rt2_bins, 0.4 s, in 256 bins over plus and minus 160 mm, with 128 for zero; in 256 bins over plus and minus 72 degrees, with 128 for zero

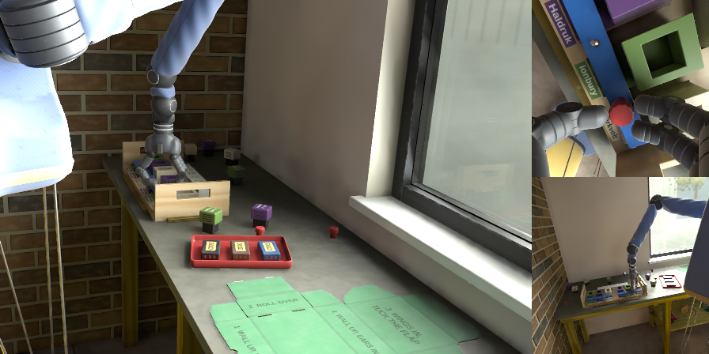R 631 133 934, -1 1 -100, 65 -76 -1, 26, tips 0 -25 158, 15 23 160, -15 23 160. Base. Camera -478 -1319 1518, 71 65 -28, 69 -72 6

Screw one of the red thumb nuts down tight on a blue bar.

0 128 127 128 128 127 198 213 128 128 128 128 128 128 128 128 128 128 128 128
